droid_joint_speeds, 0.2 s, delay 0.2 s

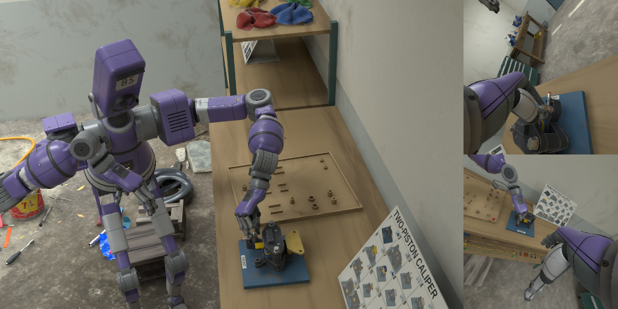R joints 130 42 -65 111 -88 81 -156, 481 -55 1089, 0 1 -100, 67 74 1, 96, tips 15 -12 123, 21 106 124, 4 106 125, -13 107 122. L joints -43 112 68 99 116 -40 -65, 571 266 911, 40 6 -92, -25 97 -4, 3, tips 15 -34 124, 16 -59 125, 6 -44 63, -10 -42 56. Torso joints 344. Base. Camera 1690 -210 2014, -78 30 -55, 40 91 -7

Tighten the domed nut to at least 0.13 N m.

[0.00, -0.01, 0.00, 0.00, 0.00, 0.00, 0.00, 0.00, 0.000, 0.000, 0.000, 0.000, 0.000, 0.000, 0.000, 0.000, 0.000, 0.000, 0.000, 0.000, 0.00, 0.00, 0.00, -0.01, 0.01, 0.00, -0.01, 1.00, 0.000, 0.000, 0.000, 0.000, 0.000, 0.000, 0.000, 0.000, 0.000, 0.000, 0.000, 0.000, 0.000, 0.000, 0.000, 0.00]
